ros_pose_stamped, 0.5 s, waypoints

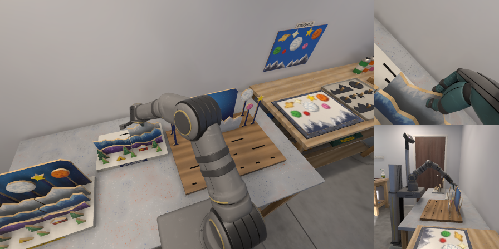R 605 173 135, 7 -2 -100, 100 -3 7, 2, tips 13 32 105, 18 46 106, 3 46 106. Base. Head -18 49. Camera 14 135 760, 62 -20 -75, -31 -95 0
pose: {position: {x: 0.6052, y: 0.1729, z: 0.1352}, orientation: {x: 0.717, y: 0.696, z: 0.018, w: 0.031}}
gripper: {position: 0.0016}
thumb: {thumb_x: 0.0131, thumb_y: 0.0319, thumb_z: 0.1048}
index: {index_x: 0.0177, index_y: 0.0459, index_z: 0.1060}
middle: {middle_x: 0.0034, middle_y: 0.0463, middle_z: 0.1059}
base: {forward: 0.0000, left: 0.0000, turn_left: 0.000}
head: {pan: -0.314, tilt: 0.855}

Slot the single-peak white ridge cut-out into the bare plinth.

pose: {position: {x: 0.6049, y: 0.1727, z: 0.1283}, orientation: {x: 0.717, y: 0.696, z: 0.018, w: 0.031}}
gripper: {position: 0.0033}
thumb: {thumb_x: 0.0130, thumb_y: 0.0306, thumb_z: 0.1049}
index: {index_x: 0.0176, index_y: 0.0469, index_z: 0.1060}
middle: {middle_x: 0.0034, middle_y: 0.0474, middle_z: 0.1057}
